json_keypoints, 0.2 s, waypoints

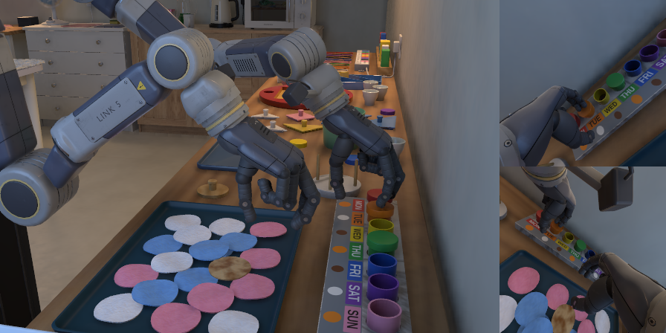R 521 -191 83, 0 0 -100, 100 0 0, 48, tips 15 16 125, 23 78 125, 6 78 125, -10 41 66, -21 39 60. L 636 -51 62, 0 -1 -100, -99 17 0, 48, tips 15 -15 124, 24 -78 125, 6 -78 125, -10 -40 65, -21 -39 56. Base. Camera 621 -814 384, -19 92 -35, 98 21 -1
{"right": {"points": [521.2, -190.7, 203.0, 487.2, -190.6, 83.0, 554.8, -190.6, 82.9], "thumb": [15.0, 15.6, 124.6], "index": [23.5, 78.3, 125.4], "middle": [5.9, 78.2, 125.2], "ring": [-9.9, 40.7, 65.8], "little": [-21.0, 39.4, 59.5]}, "left": {"points": [635.8, -49.9, 182.5, 602.6, -44.9, 62.3, 669.5, -56.4, 62.6], "thumb": [14.8, -15.0, 124.4], "index": [23.7, -78.0, 125.2], "middle": [6.4, -77.9, 125.1], "ring": [-9.9, -40.1, 64.6], "little": [-21.4, -39.4, 56.3]}, "base": [0.0, 0.0, 0.000]}

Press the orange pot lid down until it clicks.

{"right": {"points": [521.6, -191.0, 202.7, 487.2, -190.9, 82.8, 555.2, -190.9, 82.6], "thumb": [15.0, 15.7, 124.6], "index": [23.5, 78.3, 125.3], "middle": [6.0, 78.1, 125.3], "little": [-20.7, 39.3, 59.6]}, "left": {"points": [635.9, -49.5, 171.4, 602.0, -44.4, 51.4, 669.5, -56.0, 51.4], "thumb": [14.9, -15.0, 124.4], "index": [23.7, -78.1, 125.2], "middle": [6.6, -77.7, 125.3], "ring": [-9.9, -40.2, 65.3], "little": [-21.4, -39.5, 57.8]}, "base": [-0.1, 0.2, 0.000]}
